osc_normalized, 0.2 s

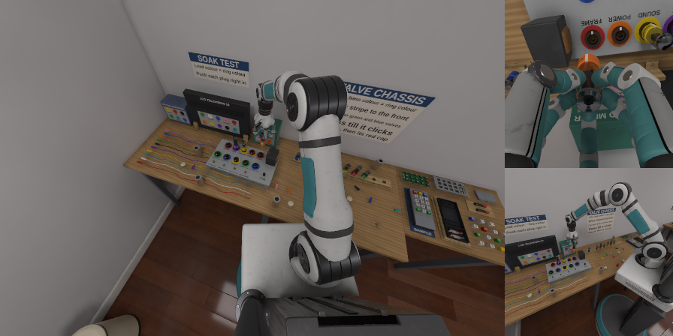R 665 114 233, 0 -1 -100, 99 11 0, 21, tips 0 -19 146, 17 -6 146, 11 15 146, -11 15 146, -18 -6 147. Base. Camera 14 186 902, 55 -1 -84, -2 -100 0

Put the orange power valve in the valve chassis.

[0.022, 0.219, 0.019, 0.007, -0.002, -0.054, 0.92, 0.000, 0.000, 0.000, 0.000, 0.000, 0.000, 0.000, 0.000, 0.000, 0.000, 0.000, 0.000, 0.000, 0.000, 0.000, 0.000, 0.000, 0.000]
